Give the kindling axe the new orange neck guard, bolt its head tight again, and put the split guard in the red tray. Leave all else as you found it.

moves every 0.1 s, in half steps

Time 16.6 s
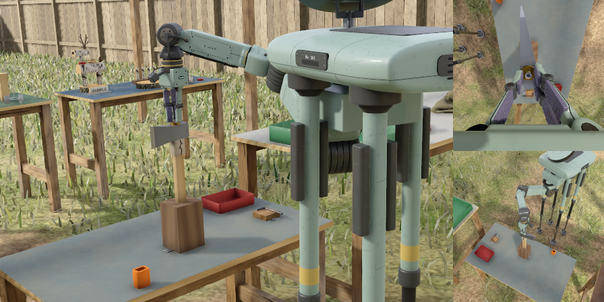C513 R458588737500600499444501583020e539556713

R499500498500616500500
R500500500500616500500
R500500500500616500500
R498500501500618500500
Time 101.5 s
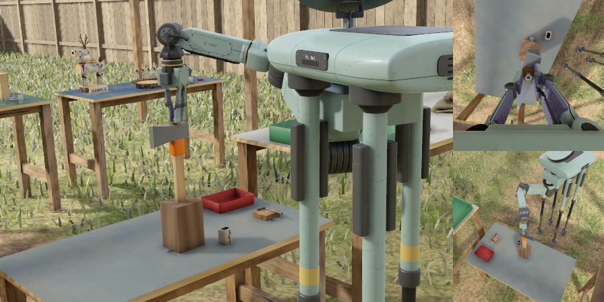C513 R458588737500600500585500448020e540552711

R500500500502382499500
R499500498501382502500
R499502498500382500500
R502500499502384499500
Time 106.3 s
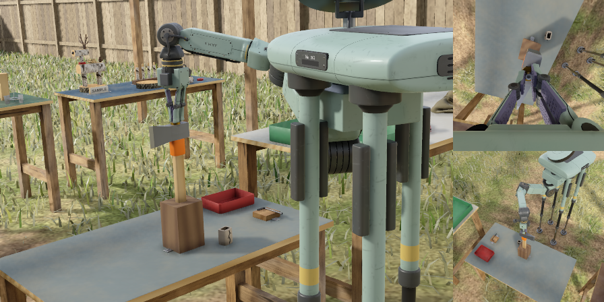C513 R458588737499600500580501440010e541550710

R500500500500620500500
R501500502498614501500
R500500500498590501500
R500500500500556500500
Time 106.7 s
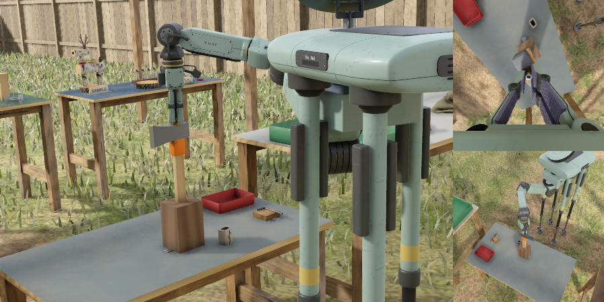C513 R458588737499600500522500402010e541549709

R500498500500526500500
hold
R502498499500502500500
hold
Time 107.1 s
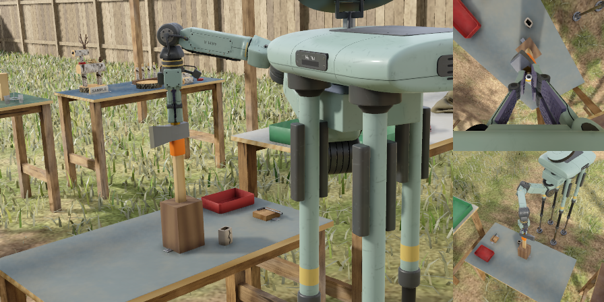C513 R458588737499600500504500400010e541548709

hold
hold
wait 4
R500498500500484500510
R500498500500464500500
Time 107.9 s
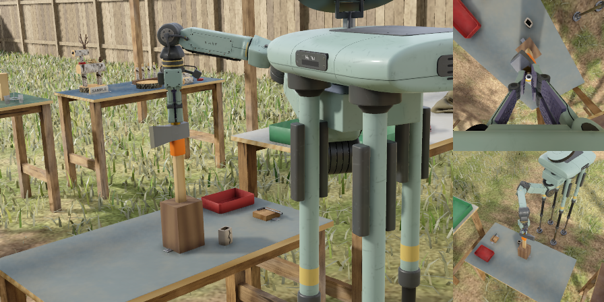C513 R458588737499600500508500400010e541548709

R500498500499430498500
R498500499499402498500
R498500499500384500500
R500500500500380500500
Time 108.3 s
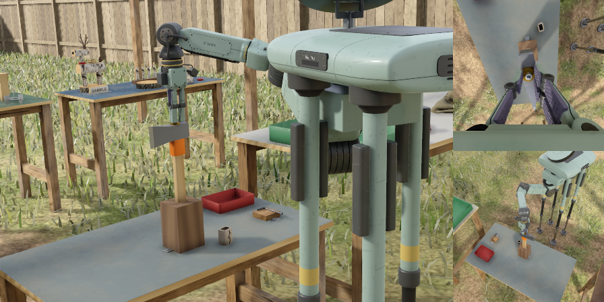C513 R457588737500600500564500423020e540551710

R500500500502380499500
R500500500502382499500
R499500498502382499500
R500502500500382500500
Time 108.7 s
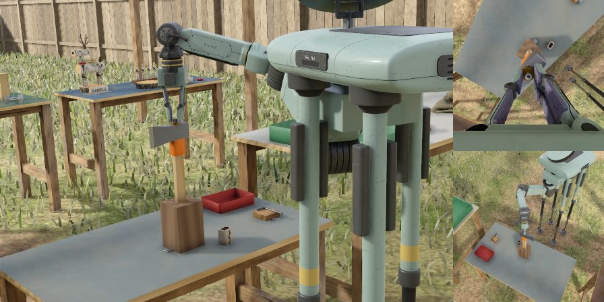C513 R458588737500600501600500496020e540554712

R499500498500380500500
R500500500500380500500
R501500498502382499500
R502500499502382499500
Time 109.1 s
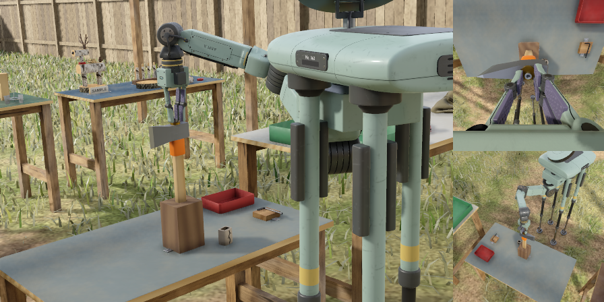C513 R458588737500600500577500564020e539557713

R500500500502380499500
R500500500500380500500
R500500500500384500500
R502500499502380499500
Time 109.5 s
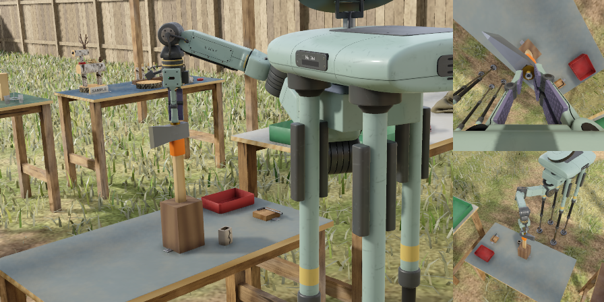C513 R458588737499600500504500600020e539560714

R500500500502380499500
R500502500502382499500
R501500502500384500500
R502500499499380498500e499496498
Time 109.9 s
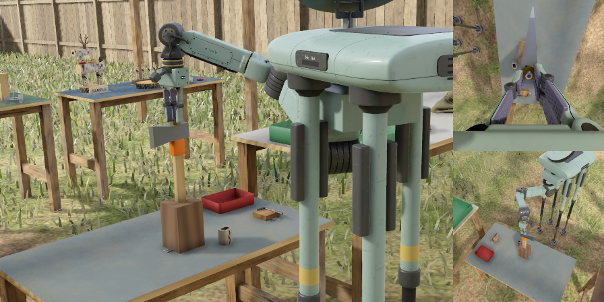C513 R458588737498600500422499562020e539562715

R500500500501382498500
R500500500502382499500
R499500502500380500500
R501500502500380500500e500500500
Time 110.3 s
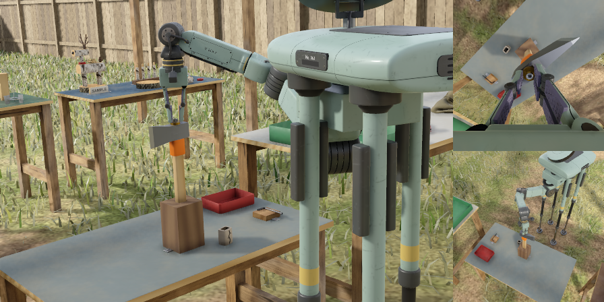C513 R458588737499600500401499484020e538562715

R500500500502380499500e501490498
R500500500502384499479
R500500500500414500500
R498500501500446500500
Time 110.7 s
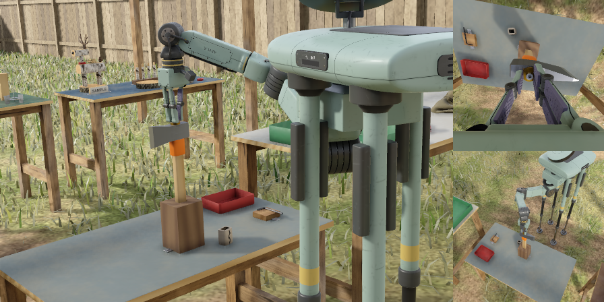C513 R458588737499600500439499420017e538562715

R500500500500488500500
R500500500500524500500
R500500500500568500500
R500500500500600500500
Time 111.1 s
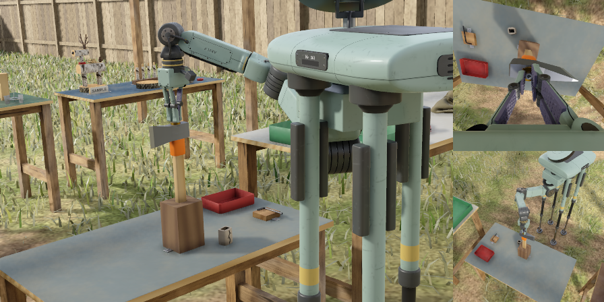C513 R458588737499600500430499429011e538561715

R502500499500616500500
R502500499498618501500
R500500500498618501500
R499500498498616501500
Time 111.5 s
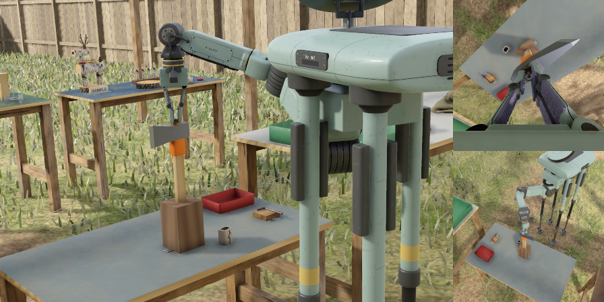C513 R458588737499600500400499503010e540559714

R499500498500618500500
R500500500500618500500
R500500500498620501500
R500500500498618501500
